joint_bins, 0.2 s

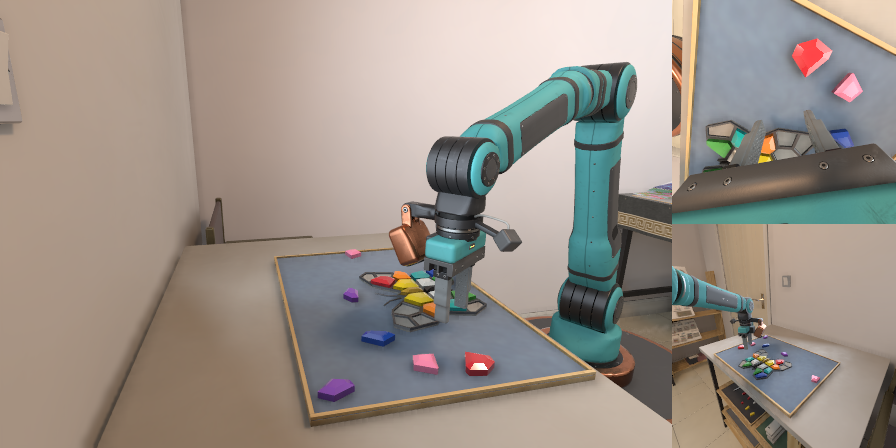R joints -23 14 94 0 73 84, 726 284 61, -1 0 -100, 87 49 -1, 55. Camera 1084 787 355, -30 -92 -26, -95 31 0

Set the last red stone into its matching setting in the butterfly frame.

123 131 124 128 128 55 127
